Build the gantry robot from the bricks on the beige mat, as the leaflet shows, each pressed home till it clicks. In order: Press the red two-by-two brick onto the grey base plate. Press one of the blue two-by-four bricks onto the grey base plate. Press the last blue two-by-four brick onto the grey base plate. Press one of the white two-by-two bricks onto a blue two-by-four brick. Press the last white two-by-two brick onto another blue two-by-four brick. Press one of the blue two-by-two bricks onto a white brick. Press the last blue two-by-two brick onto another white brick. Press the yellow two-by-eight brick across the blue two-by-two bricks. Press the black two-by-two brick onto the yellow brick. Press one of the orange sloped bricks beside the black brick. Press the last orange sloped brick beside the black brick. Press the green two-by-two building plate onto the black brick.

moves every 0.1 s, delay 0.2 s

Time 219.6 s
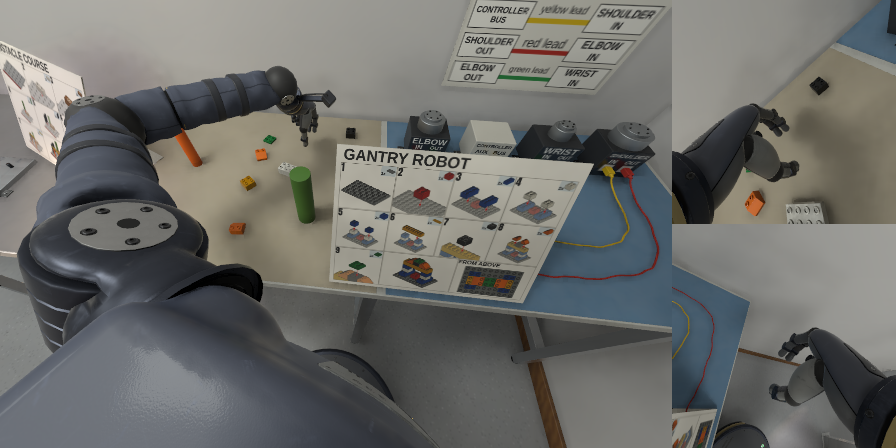C556 R619558277500600498590499457046t515516624i523577625m506577626r490540566l478539560e619507212 L484622408500600499480500402050t514485625i524421625m506421626r490460566l479461559e412564333 E537556

L550501536501495501500
L544502531501496500500
L535501526501496500500
L523500519
L514500511
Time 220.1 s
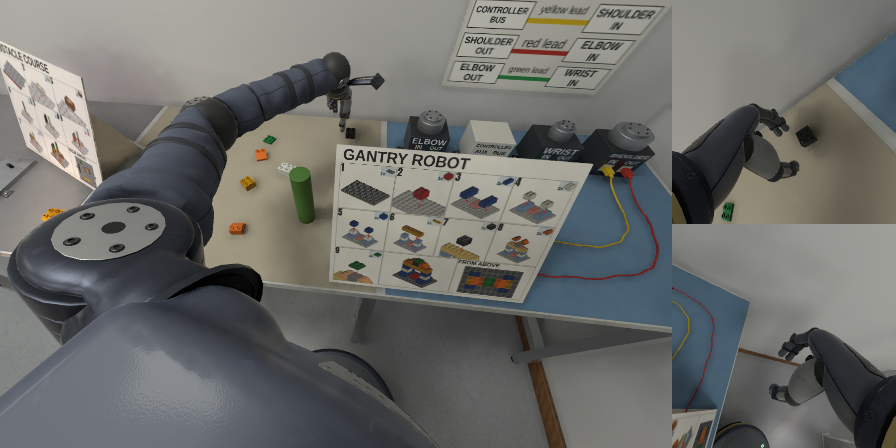C556 R619558277500600498590499457046t515516624i523577625m506577626r490540566l478539560e619507212 L509623426500600499488499401050t514485625i524420625m506421626r490460566l479461559e445571345 E537556

L506500505
hold
hold
hold
hold
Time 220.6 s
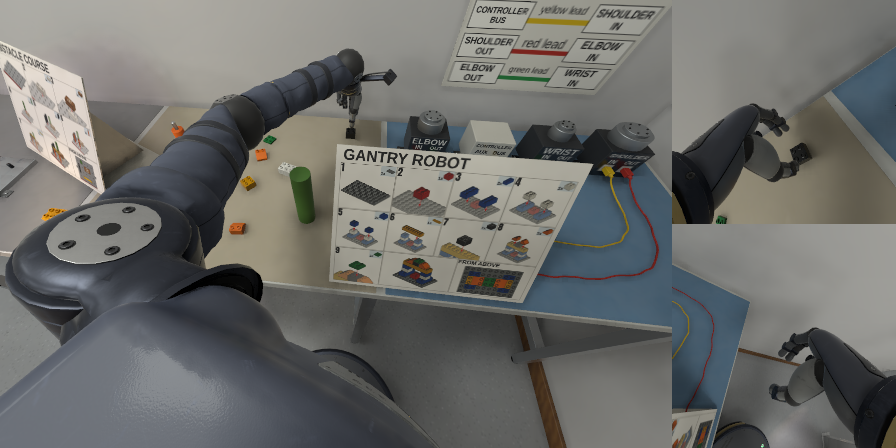C556 R619558277500600498590499457046t515516624i523577625m506577626r490540566l478539560e619507212 L515623430500600500490500401050t514485625i524420625m506421626r490460566l479461559e458571347 E537556

L499504500
L497509499
L497516498
L497520498t501496500i500504500m500504500
L498521499t501494499i500502500m500503499
L500517500t502482497i499508499m500508498r500500498l500500498
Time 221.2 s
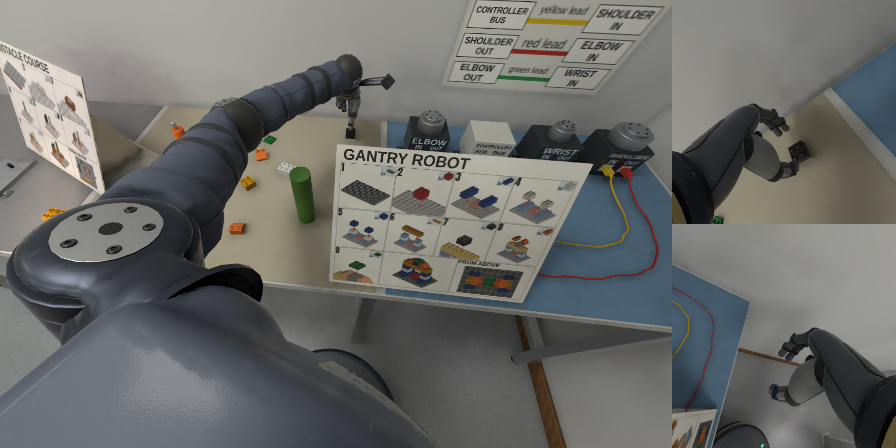C556 R619558277500600498590499457046t515516624i523577625m506577626r490540566l478539560e619507212 L514626430500600500490500401050t514485625i524420625m506421626r490460566l479461559e457573346 E537556

L500512499t500497500i500502500m500502500r500500499l500501500
L500507500t501488498i500507499m500507499r500500498l500500499
Lt499508501i501499501m500498501r500500501l500500501
hold
Lt499510501i500497501m500496501
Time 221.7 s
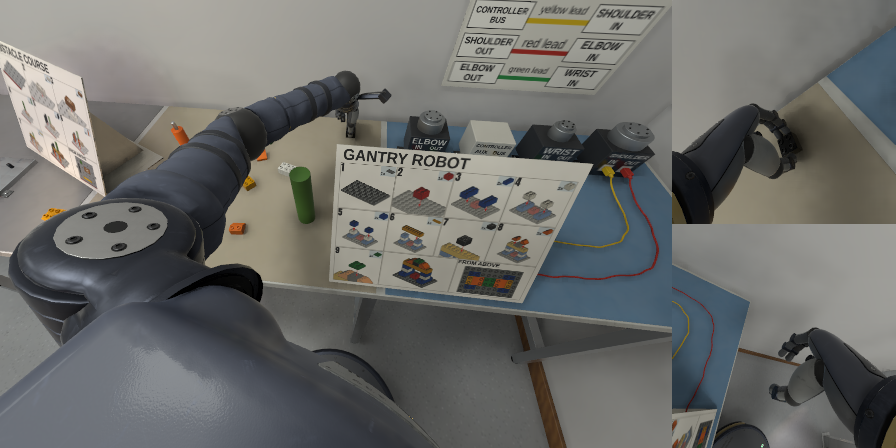C556 R619558277500600498590499457046t515516624i523577625m506577626r490540566l478539560e619507212 L513634430500600500490500401032t516474624i523427625m506427625r490460565l478461559e458576345 E537556

Lt500497501i500505500m500504500
Lt500495500i500506500
Lt500494500i500507500m500505500
Lt500495500i500506500m500505500
Lt500499500i500507500m500505500
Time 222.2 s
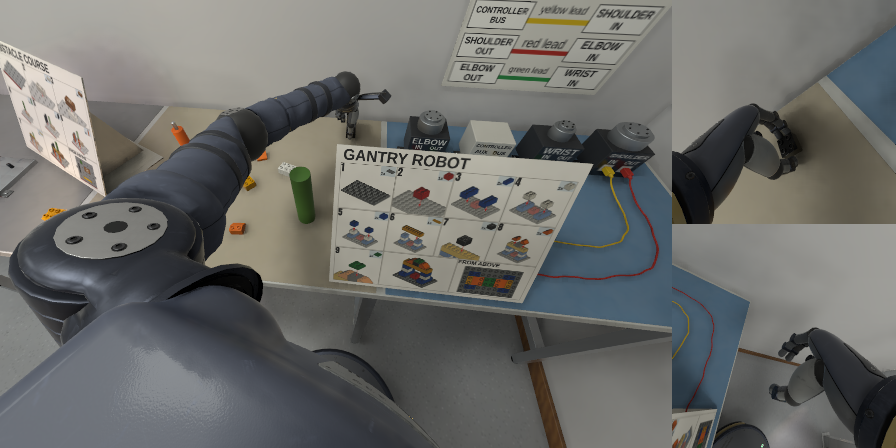C556 R619558277500600498590499457046t515516624i523577625m506577626r490540566l478539560e619507212 L514635430500600500490500401033t515477625i524430626m506429625r490460566l478461559e458576345 E537556

Lt500501500i500501500m500502500
Lt501485497i499508498m500505498r500500499l501500499
Lt503469490i498513495m500510495r500500497l501500497
Lt505460484i497519493m499516493
Lm499516493r500500497
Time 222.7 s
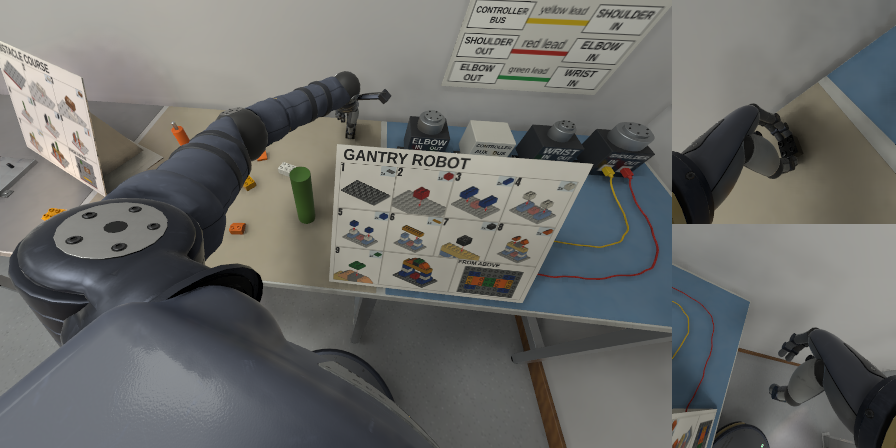C556 R619558277500600498590499457046t515516624i523577625m506577626r490540566l478539560e619507212 L514635430500600500490500401028t515477625i524434626m506433625r490460566l478461559e458576345 E537556

Li497521492m499518492r500500497l501499498
Ll501499498
Lr500500497l500499498
hold
Lm498518493r500499497l500500498
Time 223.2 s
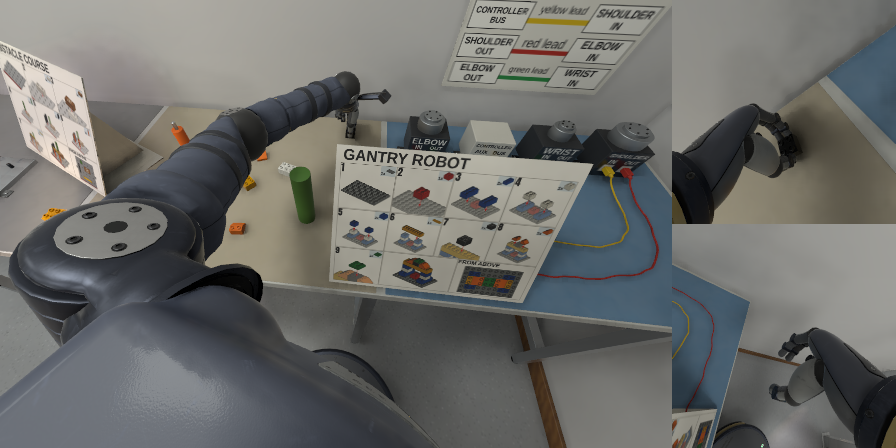C556 R619558277500600498590499457046t515516624i523577625m506577626r490540566l478539560e619507212 L514635430500600500490500401025t515474624i525434626m507433625r490460561l479460555e458576345 E537556

L500496499
L499489498r500499498l500499498
L492481492e478490501
L481475481r499499499l500499499
L468476469
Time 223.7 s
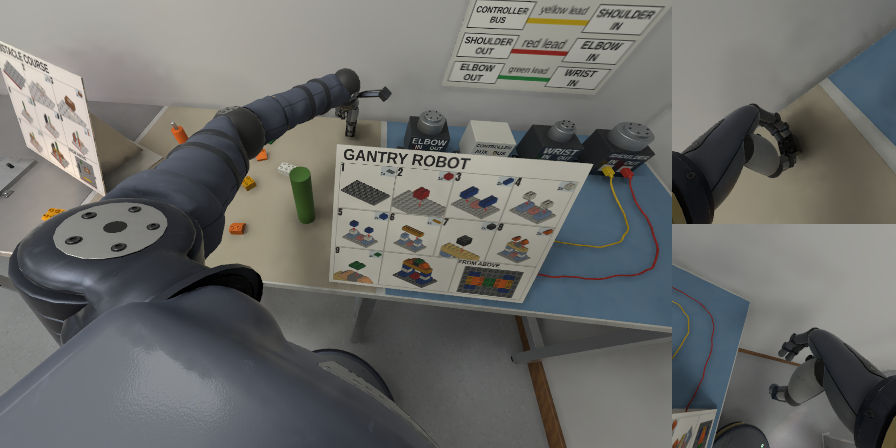C556 R619558277500600498590499457046t515516624i523577625m506577626r490540566l478539560e619507212 L513632429500600500490500401025t515474624i525434626m506433625r490459558l479459552e457575345 E537556

L460482460500500499500
L459488459t506462484r500499499l500500499
L464492463
L473495471
L483498481
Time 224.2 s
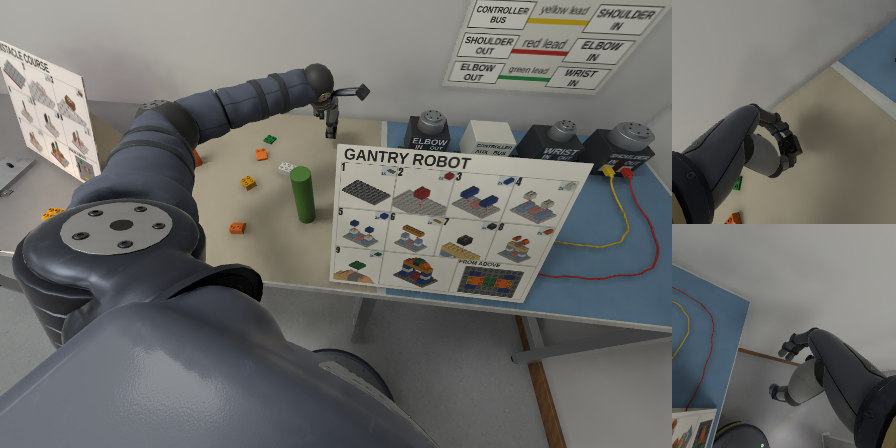C556 R619558277500600498590499457046t515516624i523577625m506577626r490540566l478539560e619507212 L496622412501600502490502401025t515474624i525434626m506433625r490458556l478458551e430570341 E537556

L491499490
L497499496
L499500499
hold
hold
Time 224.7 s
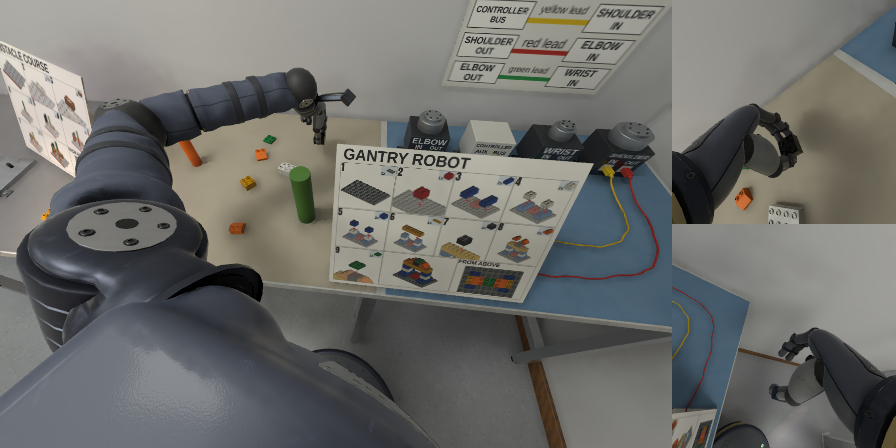C556 R619558277500600498590499457046t515516624i523577625m506577626r490540566l478539560e619507212 L489621404501600501490501401025t515474625i525434626m506433625r490458556l478459551e418567336 E537556

B500500504
B500500518
L499500500 B500500536
R498499502 L497500501500499500500 B500500552
L496501501 B500500561
B500500563
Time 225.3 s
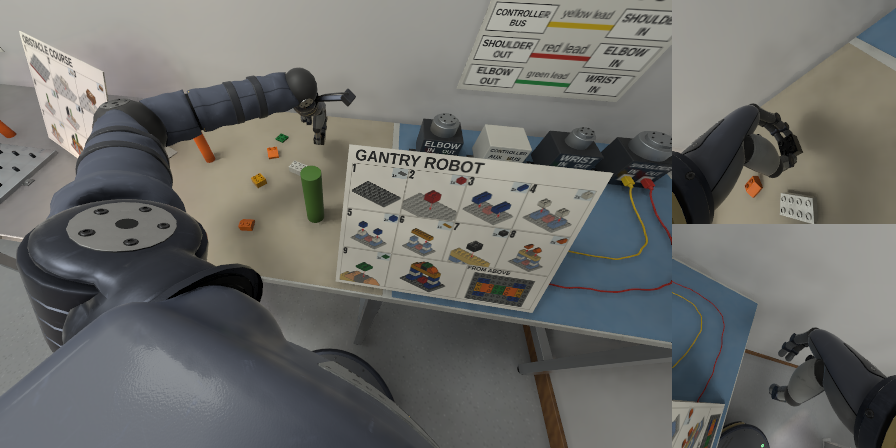C556 R619558277499600498590500457046t515516624i523577625m506578626r490540566l478539560e618507210 L489621405500600500490500400025t515474625i525434626m506433625r490458556l478459551e420567338 E537556

B500500557
B500500544
B500500527
L502499499
R502501498 L503499499
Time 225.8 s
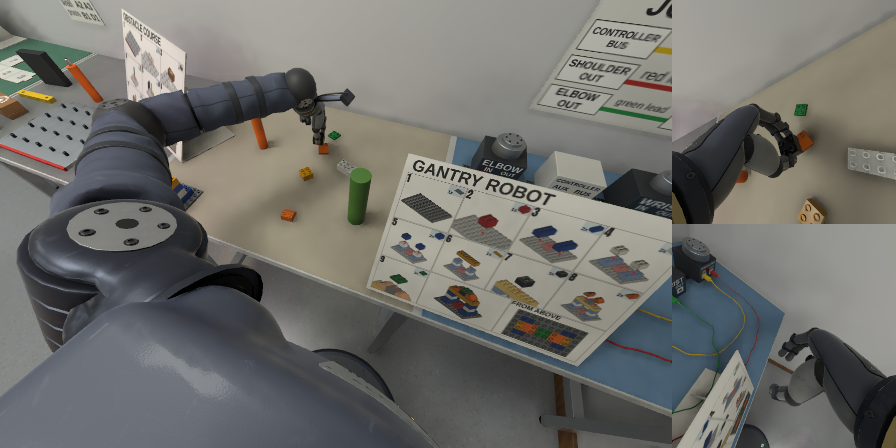C556 R619558277500600498590499457046t515516624i523577625m506577626r490540566l478539560e619507211 L489621404501600500491500400025t515474625i525434626m506434625r490458556l478459551e419567337 E537556

hold
hold
hold
hold
L493499497500501500500
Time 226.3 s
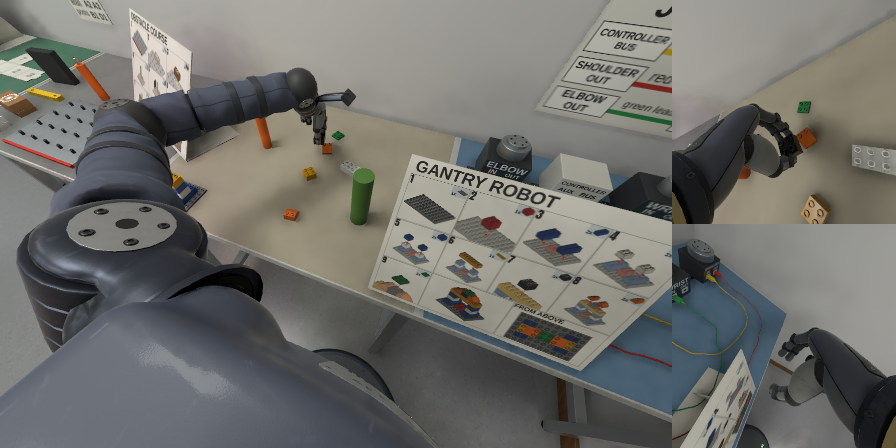C556 R619558277500600498590499457046t515516624i523577625m506577626r490540566l478539560e619507212 L489621404500600500491500400025t515474625i525434626m506434625r490458556l478459551e418567336 E537556

L485497494
L470495488500503500500
L456494483500504500500
L445492479500505500500
L441491477499506500500
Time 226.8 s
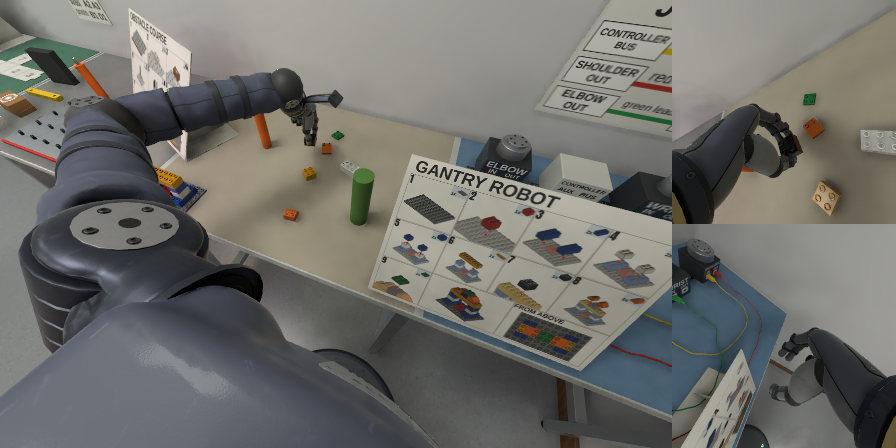C556 R619558277500600498590500457046t515516624i523577625m506577626r490540566l478539560e619507212 L480619401500600501488501401025t515474625i525434626m506434625r490458556l478459551e412564333 E537556

L440491477499506500500
L441491477500506500500
L440491476500506500500e475459455
L440492476499505500500e481462456
L440492477499505500500e486465457
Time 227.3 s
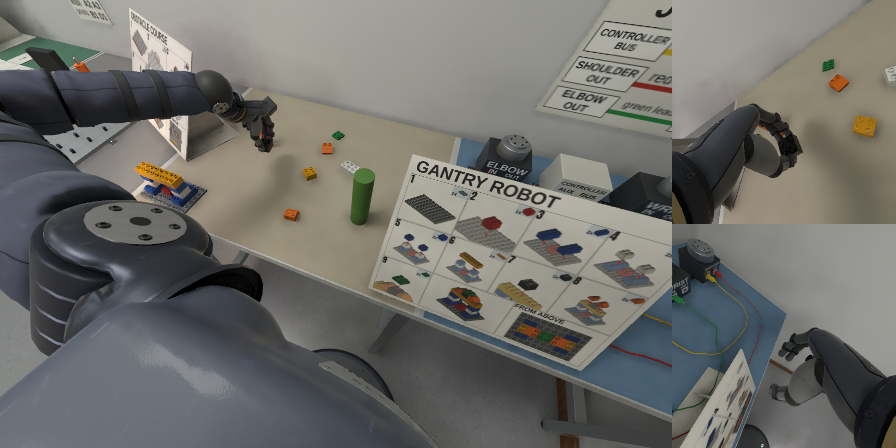C556 R619558277500600498590500457046t515516624i523577625m506577626r490540566l478539560e619507212 L449615389500600501477501403025t515474625i525434626m506434625r490458556l478459551e391544312 E537556

L440492477499506500500t504462483i496522492m500517493r500499500e491469460
L439491477499506500500e491479458
L439490477500506500500e489495457
L440491477500506500500e487511456
L442492477499506500500
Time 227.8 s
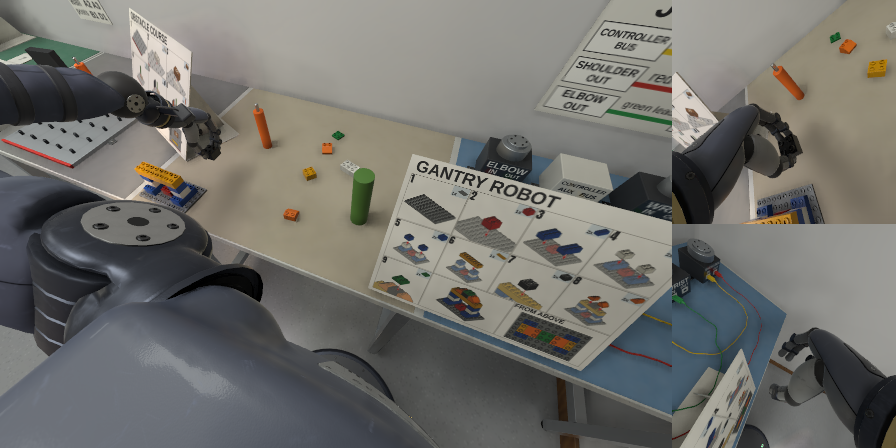C556 R619558277500600498590500457046t515516624i523577625m506577626r490540566l478539560e619507212 L417610376500600500468500405025t515474624i525435626m507433625r490457556l478459551e384527289 E537556

L450493480499506500500
L459495483499505500500
L472497488
L483497493500501500500
L492498497
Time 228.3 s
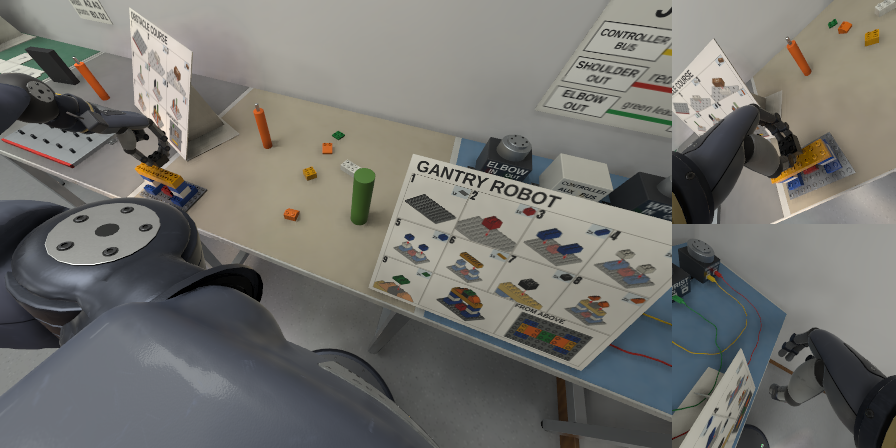C556 R619558277500600498590500457046t515516624i523577625m506577626r490540566l478539560e619507212 L390607366500600500460500409025t514474624i525435626m507433625r490457556l478459551e379535270 E537556

hold
hold
hold
Lt506462484
hold
hold
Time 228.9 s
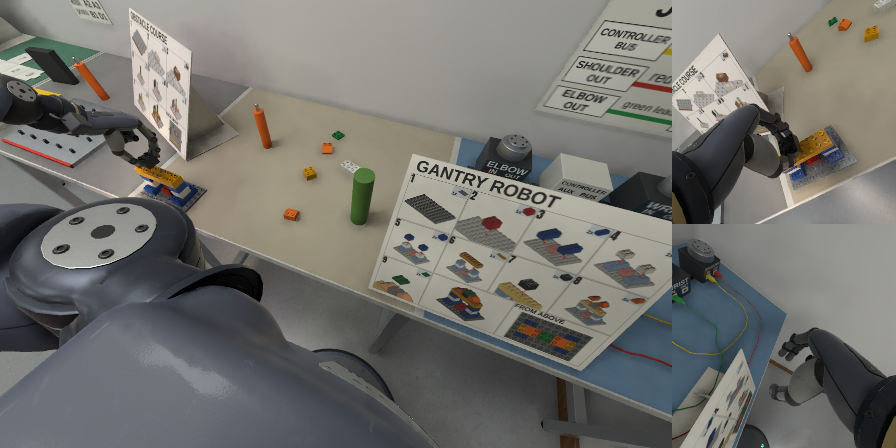C556 R619558277500600498590499457046t515516624i523577625m506577626r490540566l478539560e619507212 L387606365500600500459500409025t514474624i525435626m507433625r490457556l478459551e378537268 E537556

L500503501500499501500
L499506501500498501500
L499510501500496500500
L499512500500496500500
L499510500500497500500
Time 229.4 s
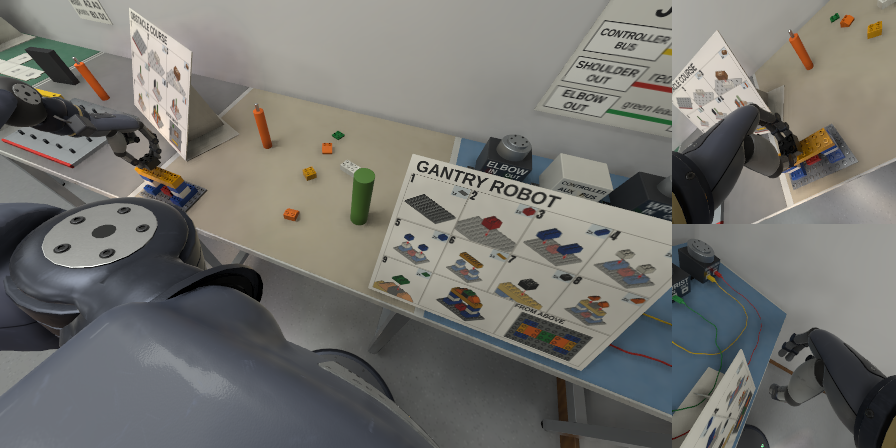C556 R619558277500600498590499457046t515516624i523577625m506577626r490540566l478539560e619507212 L387608365500600500461500408025t515474624i525434626m507433625r490457556l478459551e378536268 E537556

L499508500
L500506500
L500505500
L500505500
L500506500
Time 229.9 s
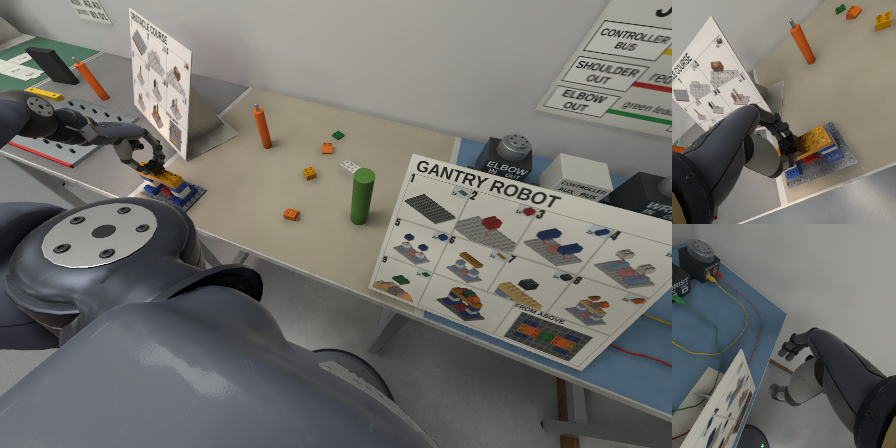C556 R619558277500600498590499457046t515516624i523577625m506577626r490540566l478539560e619507212 L387612365500600500464500407025t515474624i525434626m507433625r490457556l478459551e378537269 E537556

L500507500
L500509500
L500509500
hold
hold
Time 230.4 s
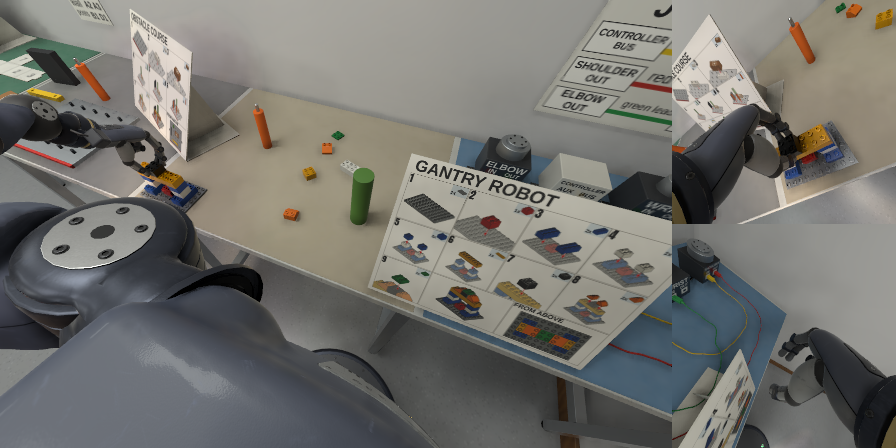C556 R619558277500600498590500457046t515516624i523577625m506577626r490540566l478539560e619507213 L386614366500600501465500406025t515474624i525435626m507433625r490457556l478459551e378538270 E537556

L500504500t505470490i496517495m499513495
L500502500t502489498i499506499m500505499
L500501500t500501500i500499500m500499500
L500501500t500502500i501498500m500498500
L500500500t500502500i500497500m500497500
L500500500t500503500i500496500m500496500
Lt501509499i500490499m500490500r500502503l500501504
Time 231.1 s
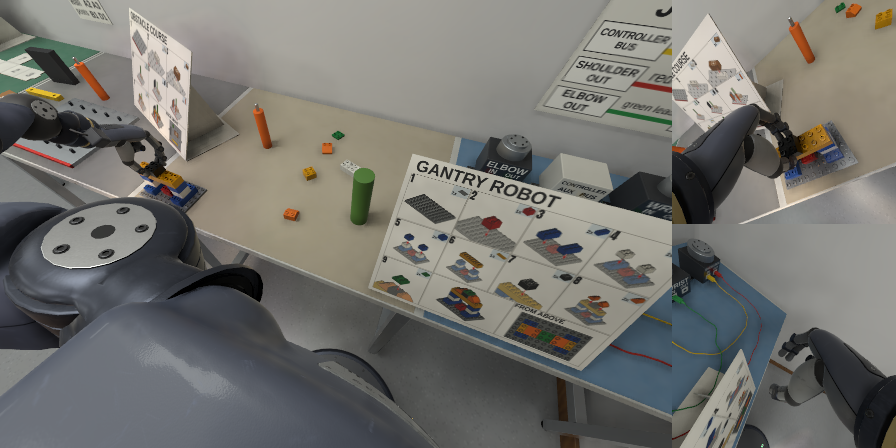C556 R619558277500600498590499457046t515516624i523577625m506577626r490540566l478539560e619507212 L387614365500600500464500407030t514477625i525433626m507432625r490457556l478459551e378538270 E537556

Lt501507500m500493500r500501503l500501503
Lt501504500i499494500r500502507l501502506
Lr500500504l501500503
L500496500t500499500r500500504l500500503
L501490499r500500502l500500502
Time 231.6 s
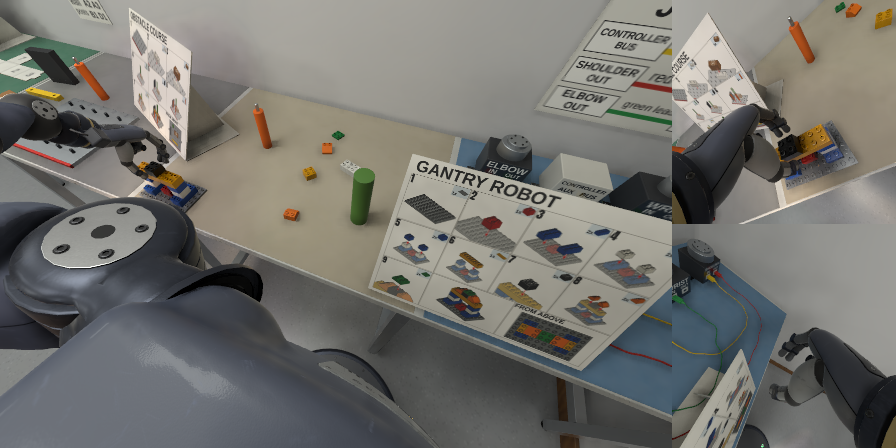C556 R619558277500600498590499457046t515516624i523577625m506577626r490540566l478539560e619507212 L387614365500600500464500407047t515485624i525423625m507423625r490458560l478460555e378538270 E537556

L510487497500503501500t500501500i500498500m500498500r500500502
L526486493500509500500t500502500
L540491490500516500500t500499500i500501500m499500500r500501501l501500501
L548499489500523500500t500499500i500501500m500501500r500501501
L552507488500527500500m500501500
